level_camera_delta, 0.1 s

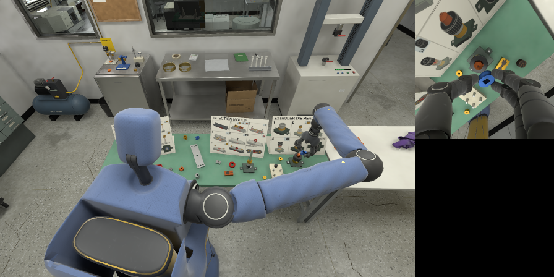R 619 1066 818, 0 100 -1, 63 0 -78, 25, tips 0 -24 176, 15 23 177, -15 25 178. Base. Camera 2012, -3 74 67, 100 3 0

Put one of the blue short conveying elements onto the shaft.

R448480496499498502485t500507497i500496499m500494498
